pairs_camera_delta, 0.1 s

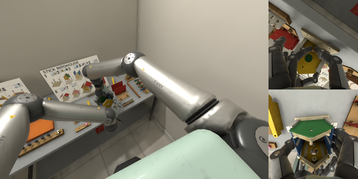R -234 83 756, 1 67 74, 73 -51 46, 89, tips 0 -55 145, 23 51 147, 0 52 146, -23 51 146. L -177 151 735, -23 -18 96, -66 75 -2, 2, tips 0 11 144, 23 -78 145, 0 -9 146, -23 -81 144. Base. Camera 682, 0 -67 -74

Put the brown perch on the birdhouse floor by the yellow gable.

R: position x=+0 y=+0 z=+0 rotation rx=-0.1 ry=-0.1 rz=+0.1 grip=-15 thumb thumb_x=+0 thumb_y=+22 thumb_z=-1 index index_x=+0 index_y=-8 index_z=+0 middle middle_x=+0 middle_y=-19 middle_z=-1 ring ring_x=+0 ring_y=-8 ring_z=+0 | L: position x=-2 y=-2 z=+2 grip=-2 thumb thumb_x=+0 thumb_y=-7 thumb_z=-3 middle middle_x=+0 middle_y=+12 middle_z=-5 ring ring_x=+0 ring_y=+0 ring_z=+0 | base forward=+0 left=+0 turn_left=+0.0
